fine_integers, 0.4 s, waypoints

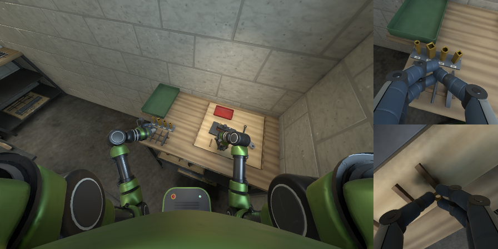R 423 -220 65, 0 0 -100, -82 -57 0, 1, tips 0 -10 145, 12 8 146, -12 9 146. L 499 220 188, 74 -14 -66, -18 -98 0, 0, tips 0 5 145, 12 -4 146, -12 -4 146. Base. Head 0 58. Camera 101 0 848, 53 0 -85, 0 -100 0
42334,-22002,6455,-27779,14590,-19,104,0,-965,14504,1151,842,14622,-1151,854,14645,49886,22021,18815,27864,-2560,12548,0,0,452,14491,1151,-396,14643,-1152,-370,14573,0,0,0,-3,10106

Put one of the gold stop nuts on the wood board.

42437,-21980,4751,-27852,14484,-3,0,0,-271,14203,1151,402,14405,-1151,334,14439,49867,22022,18819,27864,-2560,12550,54,0,218,14371,1152,-315,14592,-1152,-325,14595,-2,1,1,-3,10101
